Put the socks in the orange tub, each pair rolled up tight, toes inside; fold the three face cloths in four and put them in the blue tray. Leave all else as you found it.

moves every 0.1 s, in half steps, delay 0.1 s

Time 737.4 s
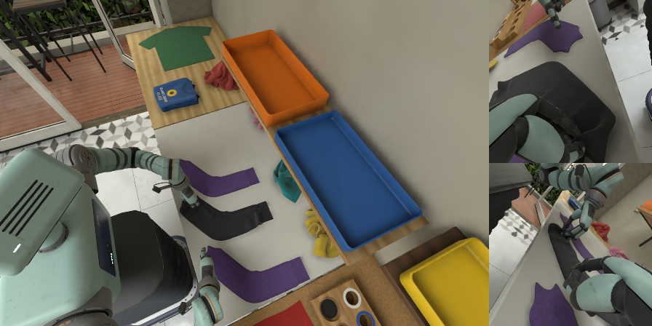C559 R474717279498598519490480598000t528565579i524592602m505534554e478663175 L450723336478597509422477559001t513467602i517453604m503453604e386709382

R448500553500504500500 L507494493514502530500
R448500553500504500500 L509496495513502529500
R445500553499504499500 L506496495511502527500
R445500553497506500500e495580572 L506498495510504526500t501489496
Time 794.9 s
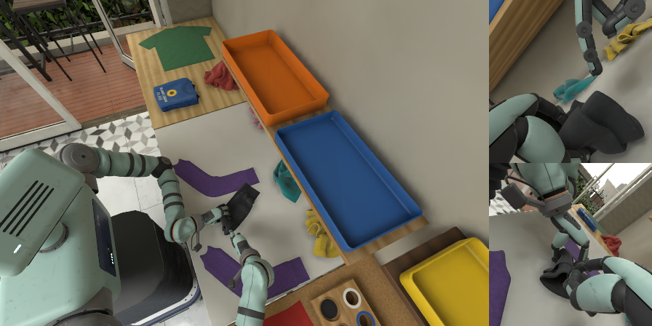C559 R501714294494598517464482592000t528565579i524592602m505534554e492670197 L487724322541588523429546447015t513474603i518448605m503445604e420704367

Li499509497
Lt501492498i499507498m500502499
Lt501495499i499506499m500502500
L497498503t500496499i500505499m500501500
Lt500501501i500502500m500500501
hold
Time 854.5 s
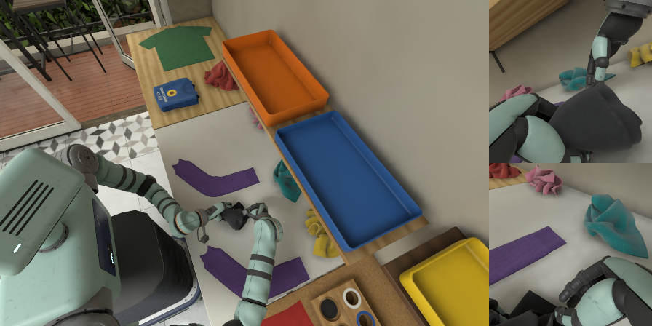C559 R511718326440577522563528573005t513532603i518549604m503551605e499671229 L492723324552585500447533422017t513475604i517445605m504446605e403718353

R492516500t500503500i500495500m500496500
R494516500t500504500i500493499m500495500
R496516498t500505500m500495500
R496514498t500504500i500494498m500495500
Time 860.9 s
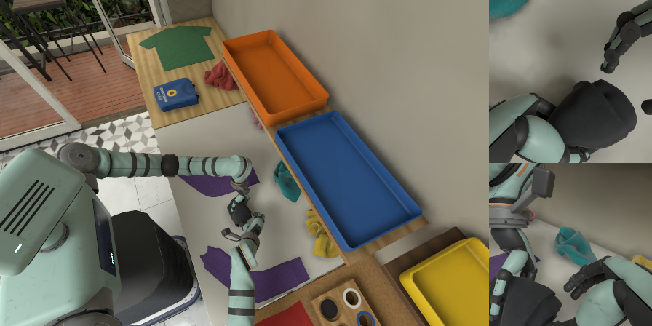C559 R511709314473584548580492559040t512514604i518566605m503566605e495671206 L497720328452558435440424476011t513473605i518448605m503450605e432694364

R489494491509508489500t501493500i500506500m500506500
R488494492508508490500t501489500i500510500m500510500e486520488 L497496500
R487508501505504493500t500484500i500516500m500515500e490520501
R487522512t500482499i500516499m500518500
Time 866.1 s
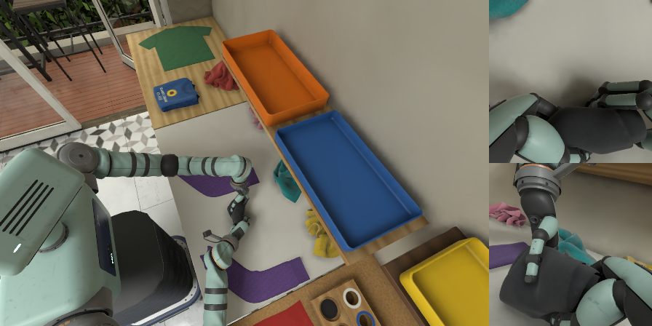C559 R502724318497581558583470546015t513524604i518554605m504551605e479698208 L497720327452559435440424476013t513474605i518448605m503449606e432694364

L493490498t500501500i500499500m500498500
L493490498t500506500i500494500m500493500
L496488501t500501500i500498500m500498500
L502486511t500506500i500492500m500493500
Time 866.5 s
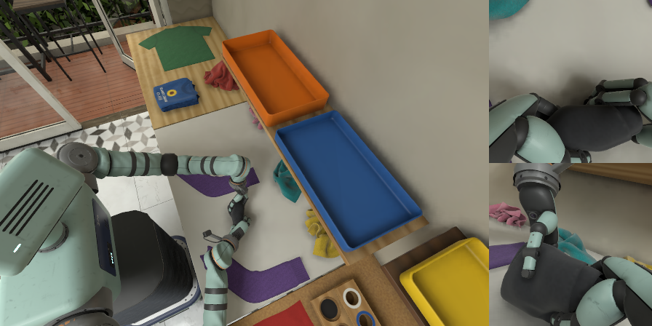C559 R502724318497581558583470546015t513524604i518553605m504551605e479698208 L496718327452559435440424476022t512478605i517443606m503444606e432694365

L509484524t500501500i500497500m500499500
L513482532t500506500i500493500m500494500
L514480533t500501500i500501500m500499500e515482502
L514480533t501506500i500496500m500494500
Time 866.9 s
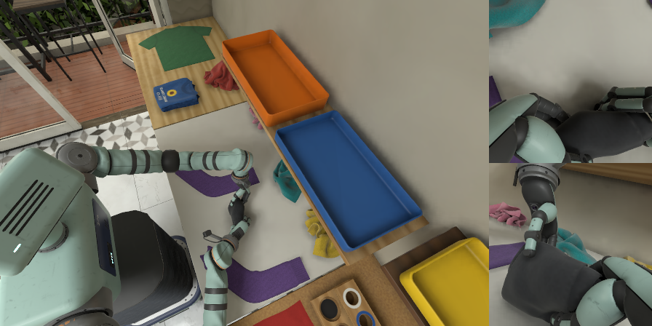C559 R502724318497581558583470546015t513524604i518553605m504551605e479698208 L499715333452558435440424476032t512482605i518437606m503439606e433691367

L511482530501500499500t501501500i500501500m500499500
R499494501493494507500m500501500e527472505 L500482521508494488500t500506500i500495500m500494500
R501494504485490513500i500501500m500503500 L487482509511488476500t500501500i500500499m500499500
R503492503482488516500m500504500 L479480503513486469500t500506500i500494500m500494500
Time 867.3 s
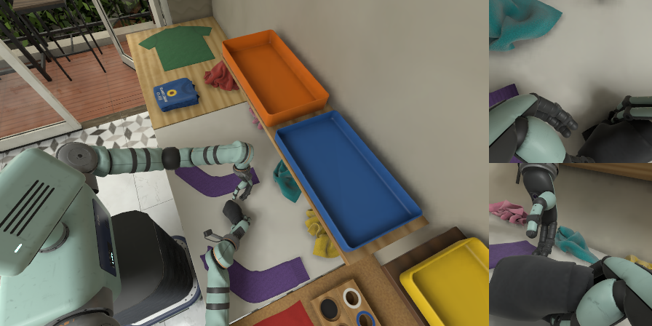C559 R502724319492583555583475550015t513524604i518553605m504551605e481696208 L501712338458564435436429472039t513486605i518435606m503435606e434689369

R503492503482486516500 L477480502513486469500t500501500i500499500m500500499
R503492503482486516500 L477480499514486471500t500506499i500494500m500494499
R504492504482486516500 L479482500514486471500t500502500i500499500m500499500e462536497
R504492504481486518500 L479482500511486471500t500507500i500494500m500493500
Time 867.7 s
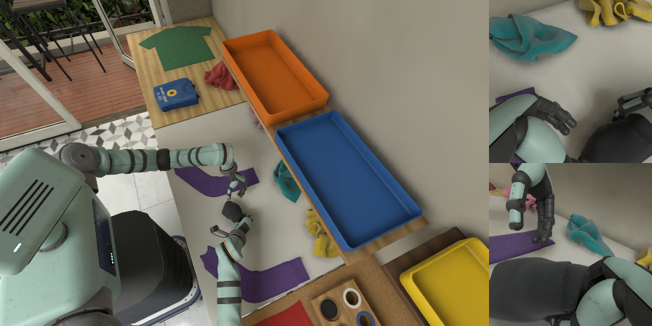C559 R503723319477588542580492560018t513524604i518554605m504554605e490685211 L497709339481577440425449458047t512490604i518431605m503431605e425697372

R504492504479488519500 L479482500511486471500t500502500i500499500m500499500
R503490506478488520500t500501500 L479484500514486471500t500506500i500494500m500494500
R503492506476486519500 L477484499514486471500t500502500i500497500m500498500
R503492506476486519500 L480490493518486475500t500508500i500492500m500492500
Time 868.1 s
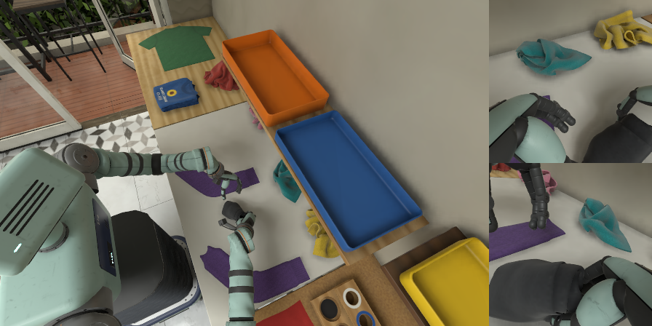C559 R503722320461588525573513567018t513524604i518554605m504555605e497674217 L494706339506584447422471445056t512495605i518426606m503426605e416704371

R503492506478488520500 L482496486522486480500t500503500i500498500m500498500
R503494506478488520500 L482498481524486481500t500507500i500494500m500493500
R503494506478486520500 L484500479524486481500t500503500i500497500m500497500
R501494507479488519500 L484500479522486480500t500505500i500495500m500495500
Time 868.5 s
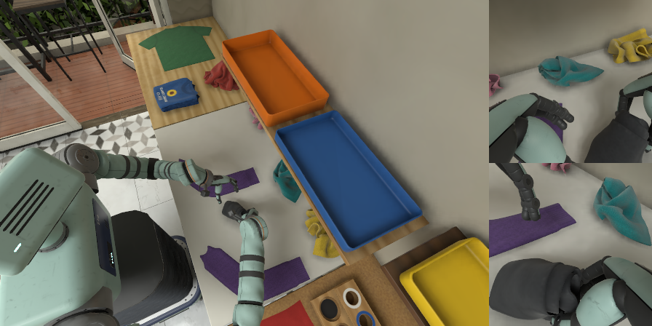C559 R504721320446584506562535570017t513524604i518554605m504555605e501667227 L490705337526589463425494434069t512501605i518420606m503420605e410709368

R501496507479490519500 L482500481522486480500m500497500
R503498506478490520500 L482500481524484481500t500503500i500497500m500497500
R503498506478488520500 L485500481524484481500t500502500i500498500m500497500
R501498504478488520500 L485500481524486481500i500498500
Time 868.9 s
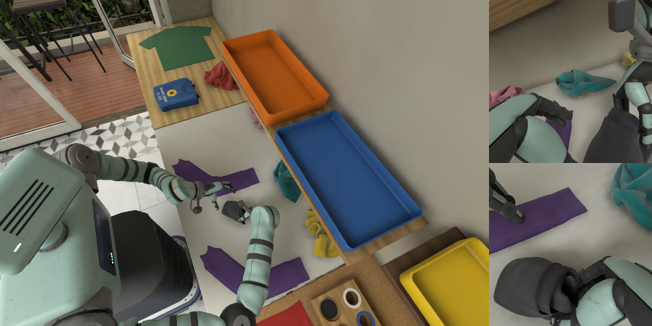C559 R505721321434574488549555567017t513524604i518554605m504555605e501665238 L488706333542589482434517427077t512506605i518416606m503416605e407712365

R501498504478490520500 L484500482524486481500
R503498506479490519500 L489500488516490488500
R501498507479490519500
R500498503485492511500
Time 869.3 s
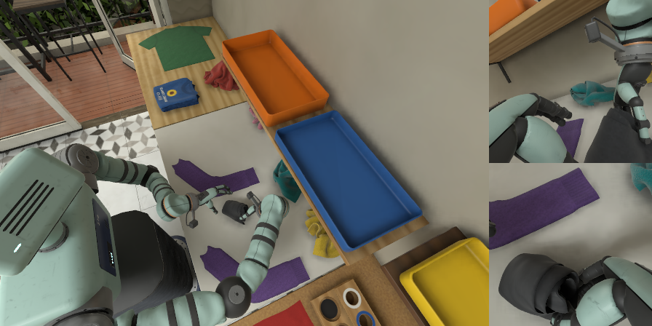C559 R505721322425559471534572560017t513525604i518554605m504555605e498664253 L486706331553585498443534425079t512506605i518414605m503415605e405714362

hold
hold
R497496497 L497496497
hold
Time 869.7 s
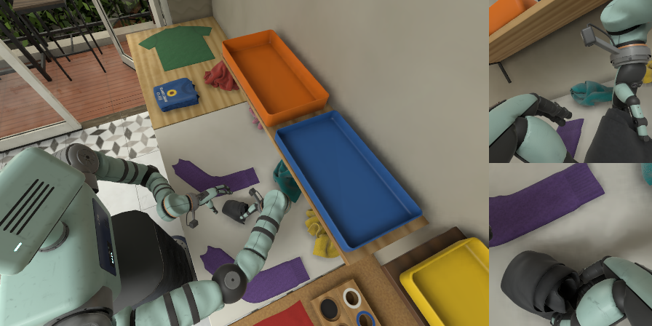C559 R505720322424555467530576558017t513525604i518554605m504555605e495663260 L486706331553585498443534425079t512506605i518414605m503415605e405714362

hold
hold
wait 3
L510510496500504503500t501502500i500499500m500499500
L522524491500508506500t501503500i500498500m500498500
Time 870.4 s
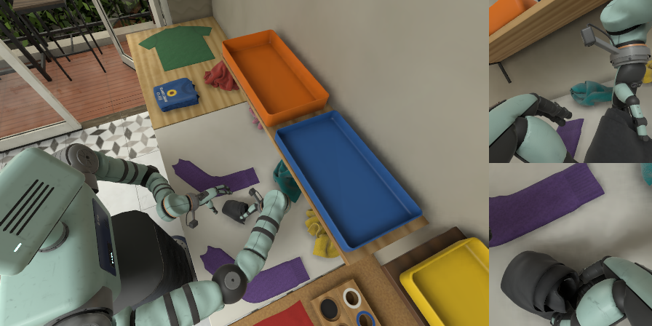C559 R505720322424556467530576558017t513525604i518554605m504555605e496663260 L486707331552585498443533425079t512506604i518414605m503415605e405714362

L525528488500510506500e519484521
L523526490501508504500t500501500e519482521
L519524494500504503500
L516522496
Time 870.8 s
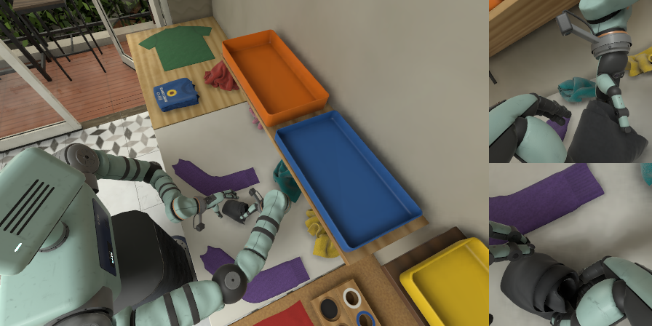C559 R505720322424556467530576558017t513525604i518554605m504555605e496663260 L492713329549587496437532429081t513509604i518413605m503413605e408711365

L513524499
L511524498
L511522498
L511520498t500498501i500503501m500502500
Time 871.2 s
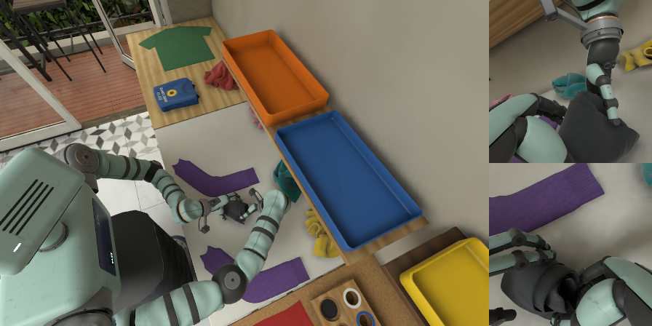C559 R505720322424556467530576558017t513525604i518554605m504555605e495663260 L495719328548587495437531429081t513509604i518412605m503413605e409711366

L507512499
L501502499501500499500t500495501i500505501
Lt500499500i500502500m501500500
Lt500494501i500504501m500502500
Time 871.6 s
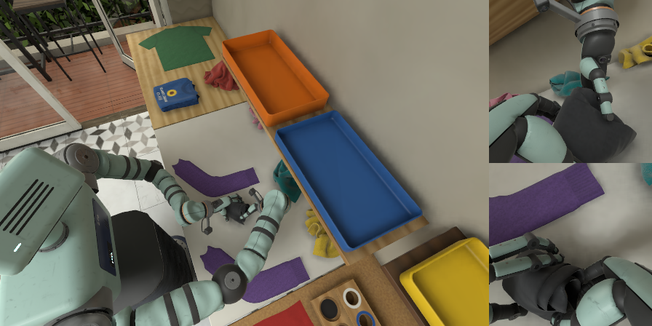C559 R505720322424556467530576558017t513525604i518554605m504555605e495663260 L496722328549587496437532429078t513506605i518417606m503415605e410710366

L499498499501500499500t500497500i500503500m500505500
Li500504500
L497500500m500505500
L497498500501500499500t500496500i500503500m500505500
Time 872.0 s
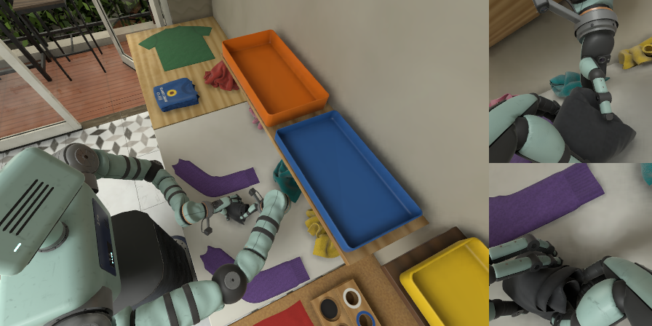C559 R505720322424556467530576558017t513525604i518554605m504555605e495663260 L496722328549587496437533429071t513503605i518420606m503419605e410710366

L500498500t500493499i500504500m500505500
L500498500t499493499m500505500
L497498500500498497500t500499499i500503500m500505500e505496506
L497498500t500497500i500503500m500505500
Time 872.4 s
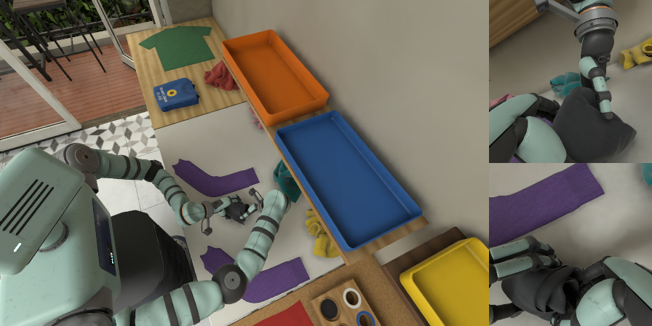C559 R505720322424556467530576558017t513525604i518554605m504555605e495663260 L496722328550587497438533429059t513495605i518424606m503425605e410710366

L499498499501500499500t500496500i500504500m500505500
L499498499i500506500m500505500
Lt500496500i500504500m500505500
Lt500496500i500506500m500505500
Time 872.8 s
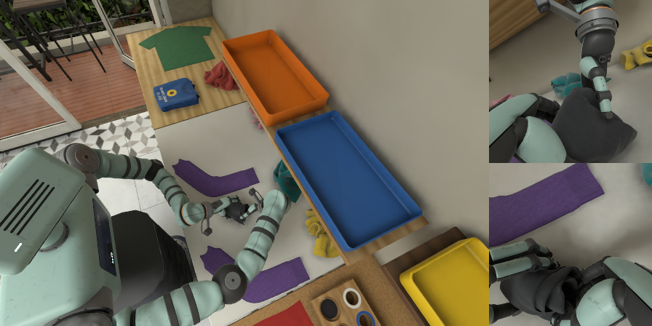C559 R505720322424556467530576558017t513525604i518554605m504555605e496663260 L496723328551586498438535429050t513492605i518428606m503430605e410710367

L499500499501498499500t500496500i500504500m500505500
Lt500496500i500504500m500505500
L499498499501500499500t500496500i500505500m500505500
Lt500494500m500506500
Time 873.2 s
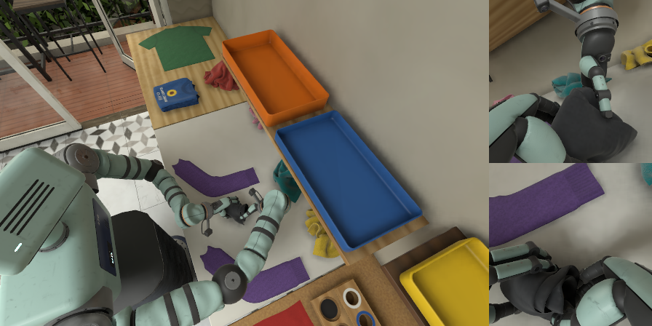C559 R505720322424556467530576558017t513525604i518554605m504555605e496663260 L496723328552586499439536429042t513488605i518433606m503436606e410710366

L499498501t500496500i500505500
L499500501501498499500t500494500i500506500m500506500
Li500506500
Lt500495500i500507500
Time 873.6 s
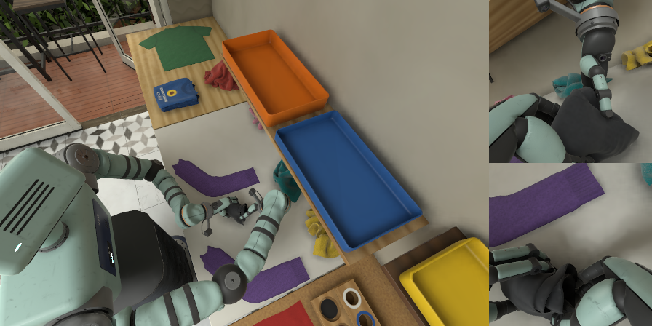C559 R505720322424556467530576558017t513525604i518554605m504555605e496663260 L497723329552585500440537429032t513484605i518438606m504441606e410710366

Lt500495500
L499498499t500497499i500503499
Lt500492498i500507498m500505498
Lt501486497i500511497m500507498
Ri500499499 Lt501483496i500513497m500508498
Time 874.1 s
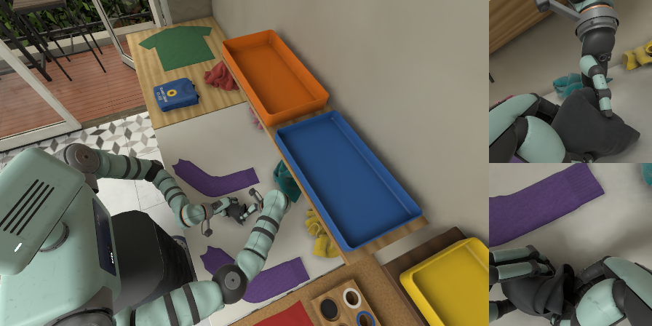C559 R505720322424556467530576558017t513525604i518554605m504555605e496663260 L497723328552585500440537429025t513480604i518443605m504444606e410710366

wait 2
Lt501491498i499507498
Rt500497500i501503500m500502500 Lt501495499i499504499m500503499
R497494497t500496500i501504501 Lt501497499
R496492496t500494500i501506501m500504500 Lt501498500i500503500m500502500
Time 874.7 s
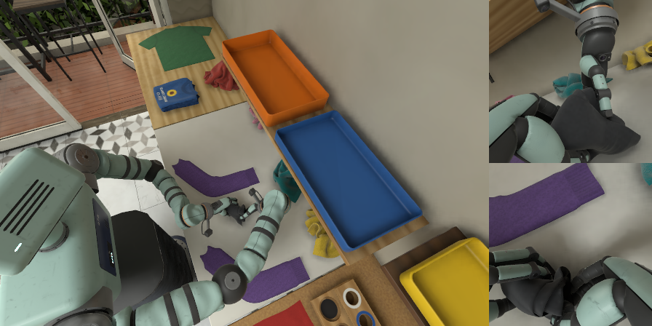C559 R505720322424556467530576558018t513524604i518554605m504555605e496663260 L497723328552585500440537429016t512476604i518447605m503447605e410710366

R495490494i500506501m500504500 Lt501498500i500502500
R495490494i500506500m500504500
R496490496t500497500i500507500m500505500
R496490496t500497500 Lt501497499
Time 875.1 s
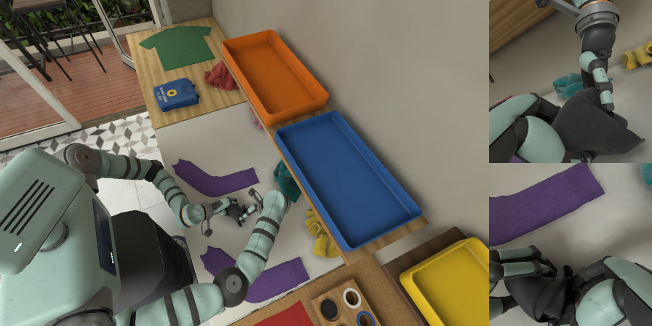C559 R505719321424556467530576558029t512519604i518561606m504559605e496663258 L497723328552585500440537429019t512479605i518446606m503447605e410710366

R496490496t500495500i500507499m500505500
R502490496i499505499 Lt500497500
R516488494t500495500i499506499m500505500
R529488493t500496500 Lt500497500
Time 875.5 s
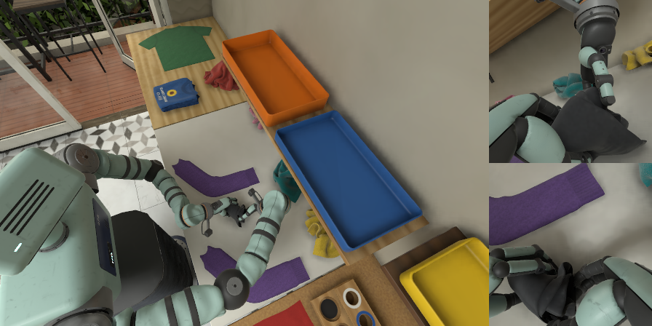C559 R505718321424556467530576558040t512514604i518568605m504565605e497662257 L497723328552585500440537429020t512479604i518446606m503447605e410710366

R533486492500500500500t500495500i500502501m500505500
R533486492t501496500i500500501
R534486493t501495500i500501501m500505500
R529486490503498497500
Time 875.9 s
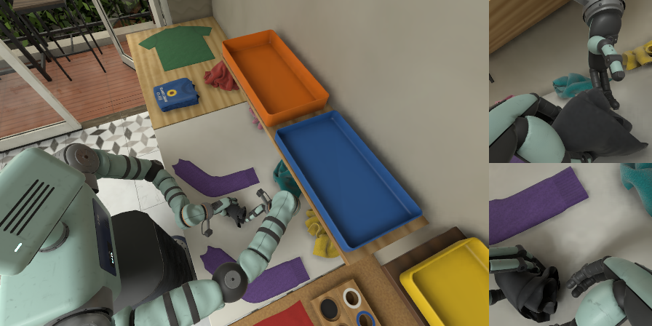C559 R513716319423555467530576558049t512509605i517572605m503570605e496661262 L497723328552585500440537429020t512479605i518446606m503447605e410710366

R515486478509494489500t500496500i500503500m500504500
R504486466514490482500t500496500i500503500m500503500
R502486460518488481500t500496500m500503500
R502486463518488481500t500496500i500503500m500504500
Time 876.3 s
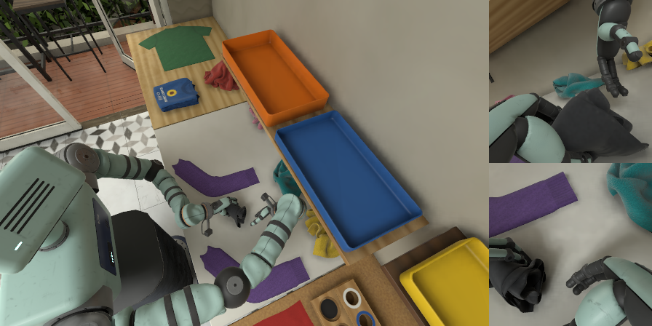C559 R517714315429563467533570563057t513505605i517575606m503574605e499659255 L497723329552585500440537429020t512479605i518446606m503447605e410710366

R503484468516490482500t500497500i500503500
R501486469516490482500t500496500i500504500m500504500
R503486468516488482500
R503486465516488482500t500496500i500503500m500503500
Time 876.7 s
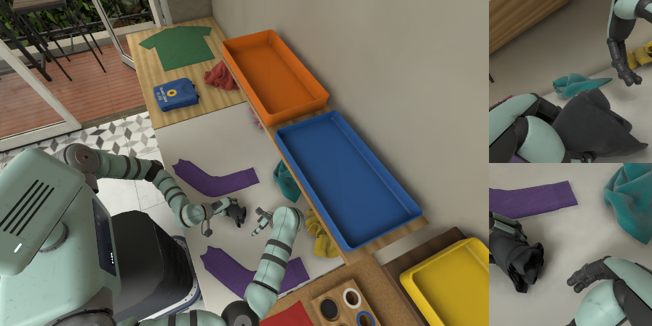C559 R519712308442576471536556575065t513501605i517578606m503578605e502658238 L497723328552585500440537429020t512479605i518446606m503447605e410710366

R502486466516488482500
R503486468516488482500t500497500i500503500m500503500
R503488468516488482500
R503490470518488484500t500498500i500502500m500503500
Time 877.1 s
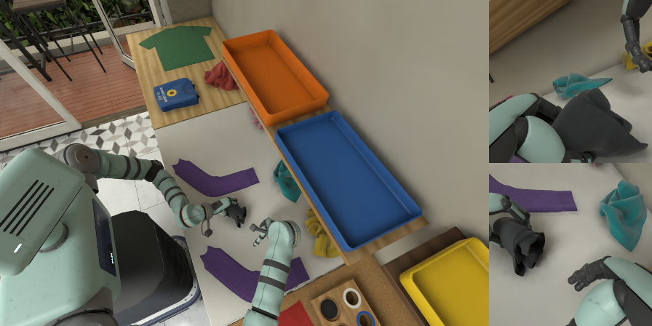C559 R520709301456587477536541584072t513497605i517582606m503581605e502659224 L497723328552585500440537429020t512479605i518446606m503447605e410710366

R498498477520484487500
R495504483525480488500t500498500i500502500m500502500
R494506484526480490500
R494506484523480490500t500498500i500502500m500502500
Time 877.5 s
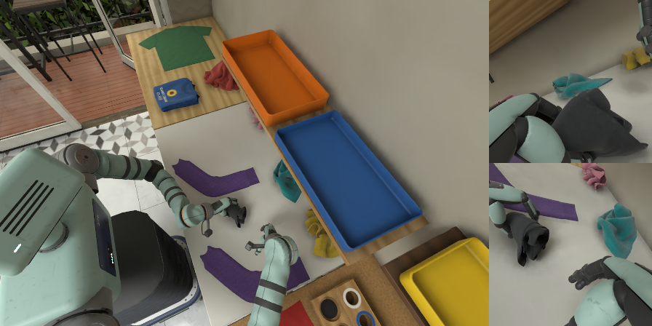C559 R521710296469594487528522593077t513494605i518584606m503584605e500662212 L497723328552585500440537429020t512479605i518446606m503447605e410710366

R494506484525478488500
R494506484525478488500t500498499i500502499m500502500
R494508484525478488500m500502500
R494508484526480490500t500498499i500503499m500502500
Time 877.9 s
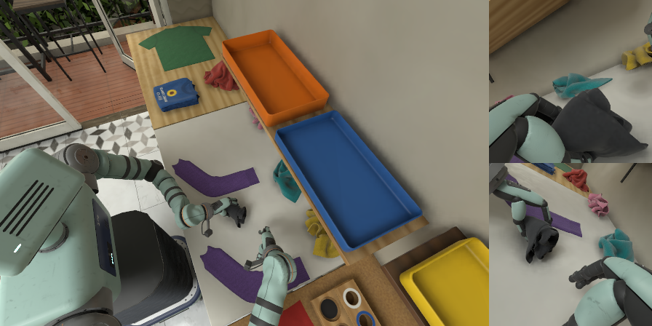C559 R520711293479598501514502599080t513493604i518585606m503586605e495668204 L497723328552585500440537429020t512479605i518446606m503447605e410710366

R494508484526480490500m500502500
R494506484525478488500t500498500i500504499m500502500
R494506484525478488500
R495506488519482491500
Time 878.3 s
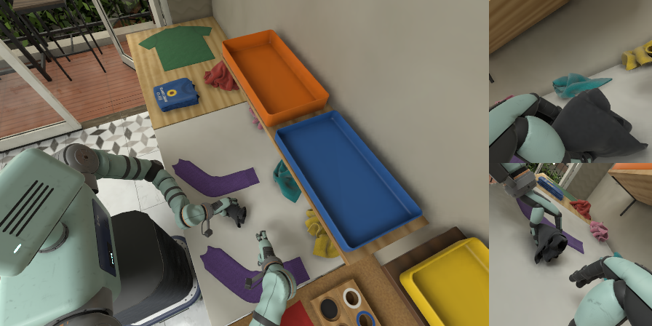C559 R520714290486598517497482598080t512490603i518587605m503589605e490675198 L497723328552585500440537429020t512479605i518446606m503447605e410710366

R497502494510492496500
R497498500503498497500i500501500
R497498500
R497498500500500500500
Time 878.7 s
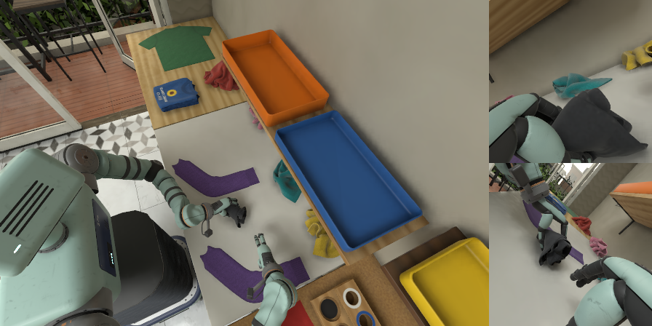C559 R519715288488596525488474596080t512489603i518589604m503589605e487679196 L497723328552585500440537429020t512479605i518446606m503447605e410710366

hold
hold
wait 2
R497496503
hold
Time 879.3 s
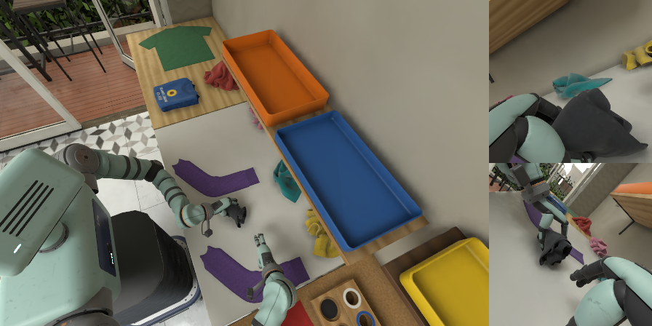C559 R519715288488596525488474596080t512489603i518588605m503589605e487679196 L497723328552585500440537429020t512479605i518446606m503447605e410710366

R496496501
hold
hold
L496494498508502500500
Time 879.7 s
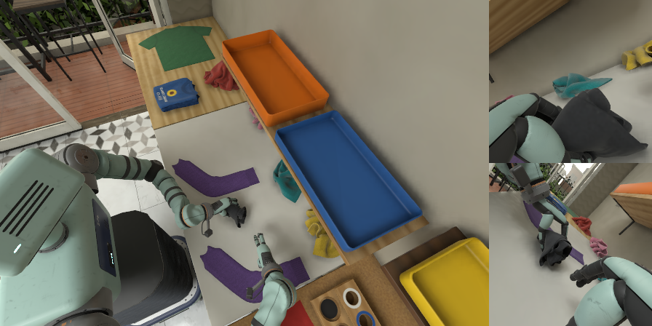C559 R519715288488596525488474596080t512489603i518588605m503589605e487679196 L497723328552585500440537429020t512479605i518446606m503447605e410710366

L495490494517502504500
L493490493520502504500
L493490493520502504500
L492492491521502502500
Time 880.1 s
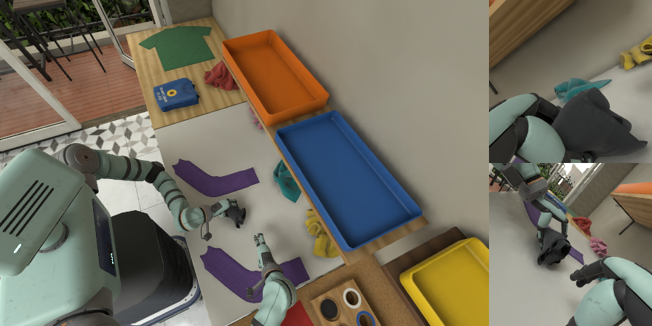C559 R519715288488596525488474596080t512489603i518588605m503589605e487679196 L496722327550586509438544435020t512479605i518446606m503448605e411710365

L489496491523502501500
L488498490523502498500
L489498491523502498500e510496496
L488500492524502500500e510494499
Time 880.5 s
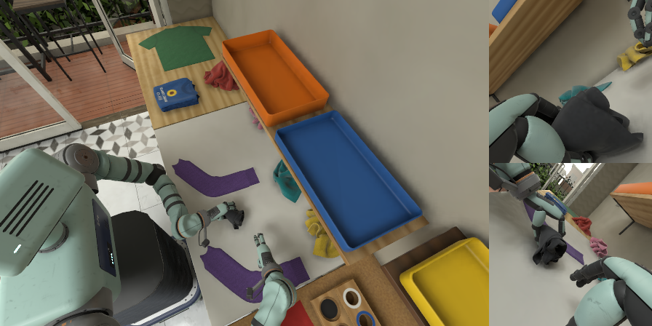C559 R519715288488596525488474596080t512489603i518588605m503589605e487679196 L494722326551583523437554444020t512479605i518446606m503448605e413711362

L488502492521502500500
L490504492513502499500
L492506497
L494502500t500498500i500500499m500499500
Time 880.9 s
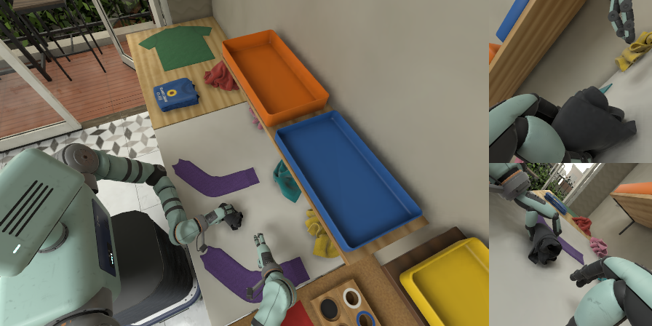C559 R519715288488596525488474596080t512489603i518588605m503589605e487679196 L492723324551579533437561452020t512479605i518446606m503448605e414710361

L497496500499500501500i500499500m500497500
L499494501497500503500t500503500i500494500m500492500
L499494501497500503500t500499500i500498500m500497500
L499492501497500503500t501505499i500493499m500492499
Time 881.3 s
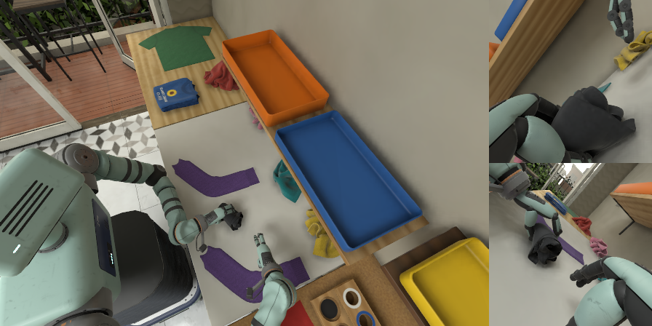C559 R519715288488596525488474596080t512489603i518588605m503589605e487679196 L492723324550580532436559452026t512481605i518442606m503442606e413710361

L499492501t501500499i500498500m500499500
L499494501497500503500t501506499i500492500m500494500
L499494501t500503499i500498500m500498500
L499492501500500503500t500509500i500494500m500493500
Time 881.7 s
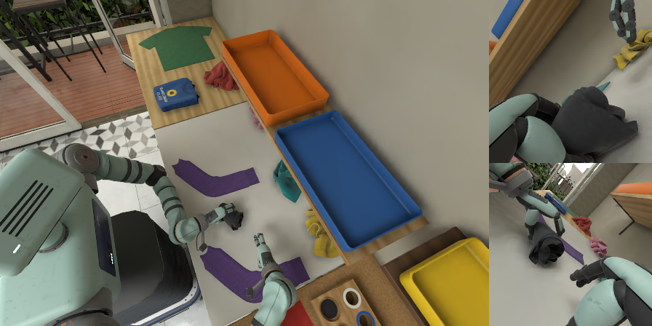C559 R519715288488596525488474596080t512489603i518588605m503589605e487679196 L492722324548582530434557451035t513484604i518436606m503438606e413710361

L499492501498500504500t500503500i500499500m500498500
L499494501t500506500i500494500m500493500
L499494501499500501500t500501500i500498500m500498500
L499494501497500503500t500506500i500493500m500493500
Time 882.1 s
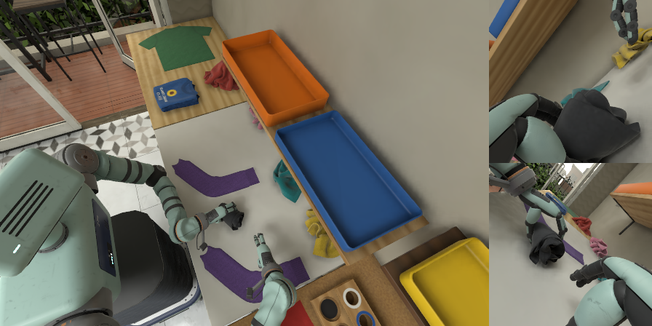C559 R519715288488596525488474596080t512489603i518588605m503589605e487679196 L492721324547583530433555450046t513490604i518432605m503432605e414710361

L499494501497500503500t500501500i500498500m500498500
L499494501t500506500i500493500m500493500
L499492501497500503500t500502500i500498500m500498500
L500486503490502512500t500507500i500494500m500493500
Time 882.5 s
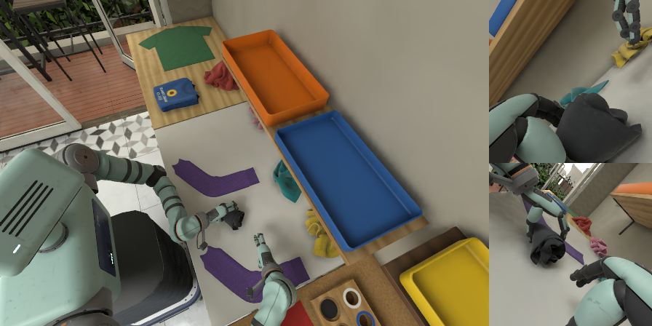C559 R519715288488596525488474596080t512489603i518588605m503589605e487679196 L492720325545585528432553449056t513495604i518426606m503427606e414710360

L500480503485502522500t500502500i500499500m500498500e509498492
L500478503483500523500t500506500i500494500m500494500
L501478504483500523500t500502500i500498500m500498500
L501480504482502525500t500506500i500494500m500494500
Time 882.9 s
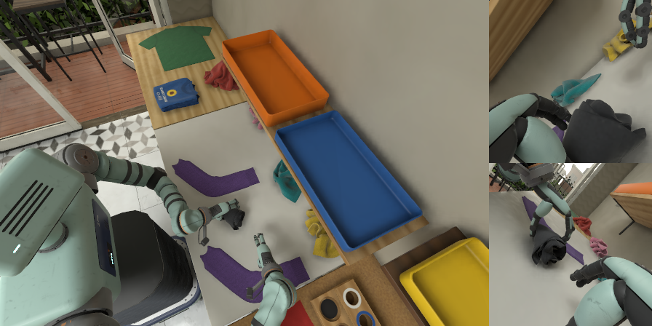C559 R519715288488596525488474596080t512489603i518588605m503589605e487679196 L492717325531593518425536445066t513500604i518422606m503422606e415711358

L501478501482502525500t500502500i500498499m500498499
L501474501483500523500t500505500i500496499m500495499
L500468503485500522500t500503500m500497500e522496456
L500466503485500522500t500503500i500496500m500496500e523492454
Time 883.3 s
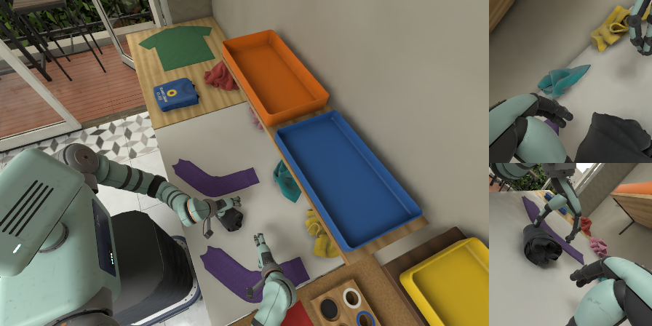C559 R519715288488596525488474596080t512489603i518588605m503589605e487679196 L493713325513599505420513442075t513505604i518418605m503417605e417712349

L501468504485500519500e525488456
L500480503491500511500t500501500e517490474
Le506496495
L497496500
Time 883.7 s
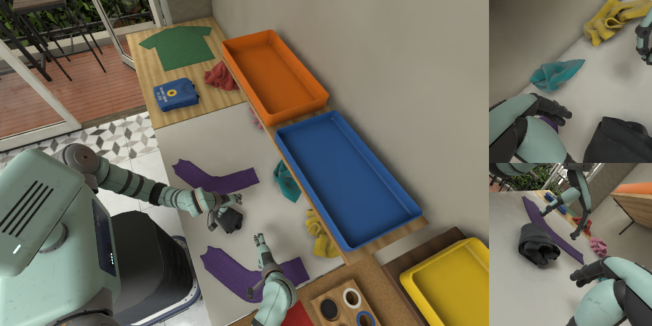C559 R519715288488596525488474596080t512489603i518588605m503589605e487679196 L493708325501600496419499442080t513507604i518414605m503414605e421710340

hold
hold
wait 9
L497498500
L496506493501492499500t500501500i500499500m501499500e503498506
